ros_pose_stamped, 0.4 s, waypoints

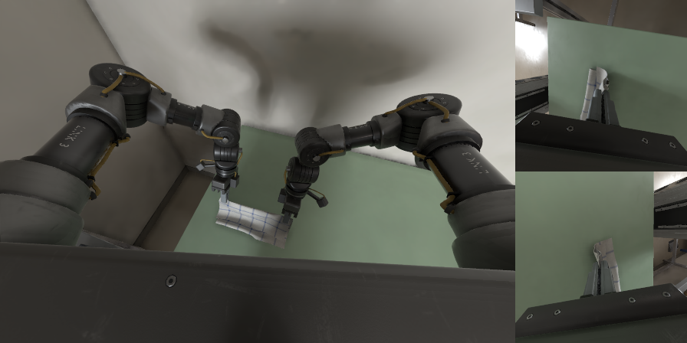R 317 -87 893, -40 11 -91, -88 25 41, 3. L 382 139 893, -39 11 -91, 88 -25 -41, 3. Base. Head 3 58. Camera 119 4 1514, 53 3 -85, 5 -100 0
right_pose: {position: {x: 0.3170, y: -0.0866, z: 0.8934}, orientation: {x: 0.590, y: -0.779, z: -0.167, w: 0.128}}
right_gripper: {position: 0.0025}
left_pose: {position: {x: 0.3820, y: 0.1388, z: 0.8928}, orientation: {x: -0.781, y: -0.589, z: 0.128, w: 0.166}}
left_gripper: {position: 0.0026}
base: {forward: 0.0000, left: 0.0000, turn_left: 0.000}
head: {pan: 0.051, tilt: 1.012}

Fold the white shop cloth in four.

right_pose: {position: {x: 0.3523, y: -0.0965, z: 0.8644}, orientation: {x: 0.587, y: -0.774, z: -0.191, w: 0.145}}
right_gripper: {position: 0.0001}
left_pose: {position: {x: 0.4171, y: 0.1286, z: 0.8646}, orientation: {x: -0.776, y: -0.585, z: 0.145, w: 0.188}}
left_gripper: {position: 0.0044}
base: {forward: 0.0001, left: 0.0000, turn_left: 0.000}
head: {pan: 0.048, tilt: 1.012}
